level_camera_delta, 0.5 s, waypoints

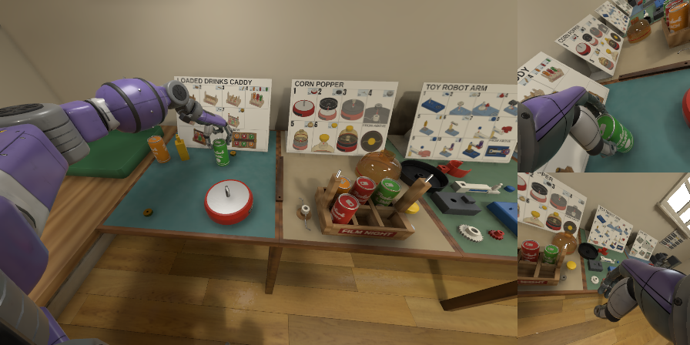R 447 216 66, 0 100 0, 63 0 78, 22, tips 15 28 125, 23 65 125, 6 65 125, -10 40 66. L -149 378 553, 0 100 0, -85 1 -53, 49, tips 15 -13 125, 24 -77 125, 6 -77 126, -10 -40 66. Base. Head 29 44. Camera 481, 0 69 72, 100 0 0

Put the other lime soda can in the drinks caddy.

R500500500t500500500i500501501m500500500r500500500 L500500500500500500483t501482497i499509499m500509498r500500497 B500500500
